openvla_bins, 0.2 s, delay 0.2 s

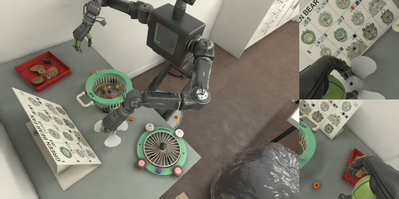R -378 -303 1143, -11 59 80, -68 54 -49, 50, tips 15 14 124, 23 79 125, 7 80 125, -10 40 65, -21 39 59. L -185 137 954, -13 60 79, 87 -32 38, 31, tips 15 -23 124, 24 -69 125, 6 -69 125, -9 -41 57, -21 -40 52. Base. Camera 962, 12 -60 -79

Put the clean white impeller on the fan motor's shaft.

128 128 128 128 128 128 133 128 128 128 128 128 128 128 128 128 128 128 128 128 128 128 126 90 127 128 131 130 42 128 128 128 128 128 128 128 128 128 128 128 128 128 127 127 128 128 128
